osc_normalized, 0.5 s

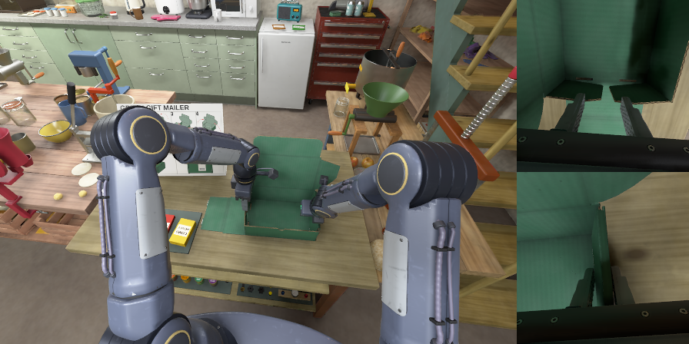R 544 -86 30, 42 3 -91, 10 -100 1, 23. L 511 151 88, 0 0 -100, -100 -6 -1, 48. Base. Head 11 47. Camera 52 17 740, 67 14 -73, 20 -98 0

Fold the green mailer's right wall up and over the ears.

[0.004, -0.013, -0.001, 0.006, -0.005, 0.001, 0.68, -0.002, 0.000, 0.001, 0.000, 0.000, 0.000, 0.13, 0.000, 0.000, 0.000, 0.000, 0.000]
